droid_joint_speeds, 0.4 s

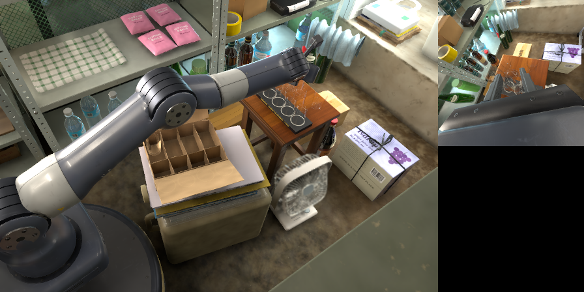R joints 8 73 21 32 45 136, 884 -33 626, 71 28 -65, 37 -93 0, 39. Torso joints 132. Base. Camera 149 -454 1298, 42 43 -80, 75 -65 5

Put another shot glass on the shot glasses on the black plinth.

[0.00, 0.00, 0.01, 0.00, 0.00, 0.00, 0.51, 0.000, 0.000, 0.000, 0.000]
